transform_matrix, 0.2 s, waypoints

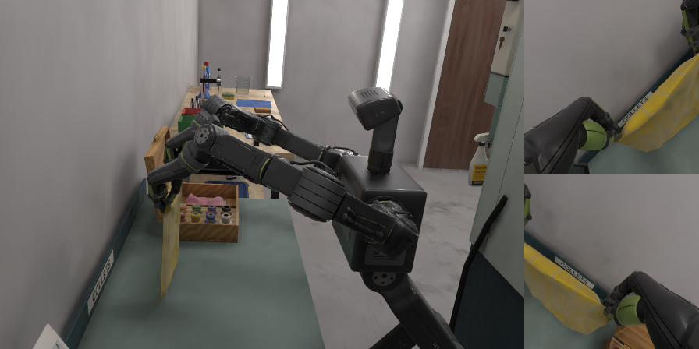R 585 -118 298, 5 15 -99, 99 13 7, 0, tips 14 40 125, 22 51 126, 6 53 126, -10 43 56, -22 42 51. L 588 134 301, 8 -2 -100, -97 21 -8, 0, tips 15 -45 124, 24 -49 125, 6 -46 125, -10 -43 56, -22 -42 51. Base. Camera 439 1202 792, -8 -93 -35, -100 6 7
right matrix: -0.134 0.990 0.053 0.585 0.981 0.125 0.145 -0.118 0.137 0.072 -0.988 0.298; gripper: 0.000; thumb: 0.014 0.040 0.125; index: 0.022 0.051 0.126; middle: 0.006 0.053 0.126; ring: -0.010 0.043 0.056; little: -0.022 0.042 0.051
left matrix: -0.211 -0.974 0.077 0.588 -0.978 0.210 -0.021 0.134 0.004 -0.080 -0.997 0.301; gripper: 0.000; thumb: 0.015 -0.045 0.124; index: 0.024 -0.049 0.125; middle: 0.006 -0.046 0.125; ring: -0.010 -0.043 0.056; little: -0.022 -0.042 0.051
base: 0.000 0.000 0.000

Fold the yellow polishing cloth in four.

right matrix: -0.133 0.990 0.053 0.582 0.982 0.125 0.145 -0.117 0.137 0.071 -0.988 0.281; thumb: 0.019 0.075 0.107; index: 0.019 0.034 0.117; middle: 0.005 0.035 0.116; ring: -0.011 0.043 0.055; little: -0.021 0.041 0.051
left matrix: -0.211 -0.974 0.077 0.586 -0.977 0.210 -0.020 0.133 0.003 -0.079 -0.997 0.290; thumb: 0.019 -0.075 0.108; index: 0.018 -0.032 0.117; middle: 0.004 -0.031 0.115; ring: -0.011 -0.044 0.055; little: -0.021 -0.042 0.051
